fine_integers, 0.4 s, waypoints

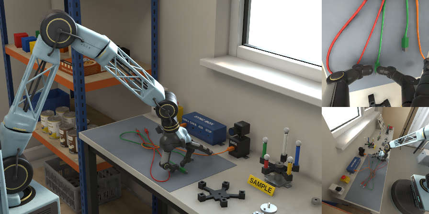R 622 -269 764, 24 -4 -97, 95 -18 24, 7, tips 0 -18 158, 30 125 157, 0 13 160, -30 124 157. Camera -642 -1431 1688, 66 66 -37, 71 -71 0
62159,-26867,76427,22641,18842,2373,704,0,-1763,15794,3034,12474,15661,0,1271,15980,-3035,12434,15679

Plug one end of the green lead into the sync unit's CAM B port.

62632,-26815,75511,22567,18792,2383,0,0,-1350,15653,3034,12257,15940,0,802,15801,-3034,12157,15968
